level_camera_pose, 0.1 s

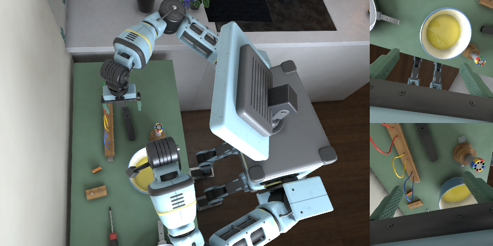R -109 929 458, 7 99 -12, 99 -5 14, 110. L 31 846 198, 0 100 0, -23 0 97, 110. Base. Camera 1987, 13 91 40, 99 -14 0
R473732364507599488599495514110 L508712299500600500477500597110 B500500500

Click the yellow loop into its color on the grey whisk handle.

R470730366501600496599499514110 L508711299
